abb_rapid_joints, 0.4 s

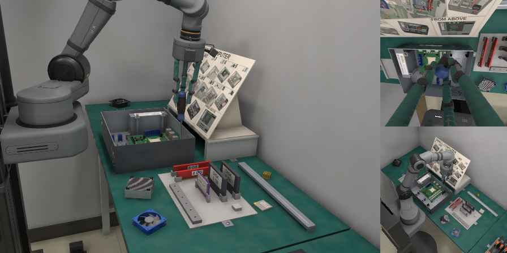R joints -63 80 23 87 -19 88 93, 479 67 207, -3 13 -99, 67 -73 -12, 34. Torso joints 717. Base. Camera 102 -894 491, 37 86 -35, 93 -37 5
MoveAbsJ [-62.8,80.2,22.6,87.4,-18.9,88.3,92.6], vmax, fine, tool0;
g_MoveTo 33.6;
Set_torso [717.2];
Set_base [0.0,0.0,0.0];

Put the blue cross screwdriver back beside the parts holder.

MoveAbsJ [-63.3,80.8,22.6,87.6,-18.5,87.7,95.8], vmax, fine, tool0;
g_MoveTo 0.2;
Set_base [0.0,-0.1,0.0];
